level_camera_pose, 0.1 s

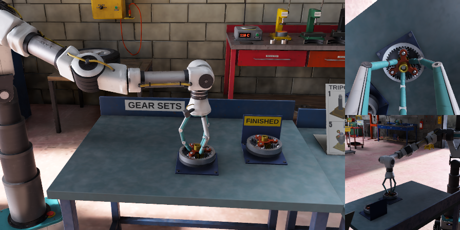R 90 594 1085, 0 100 0, -42 0 91, 38, tips 0 -23 199, 23 14 199, -22 14 199. Base. Camera 660, 0 39 92, 100 1 0
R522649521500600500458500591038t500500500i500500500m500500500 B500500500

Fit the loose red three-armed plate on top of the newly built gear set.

R522649521500600500458500591015t500504499i490496498m510496498
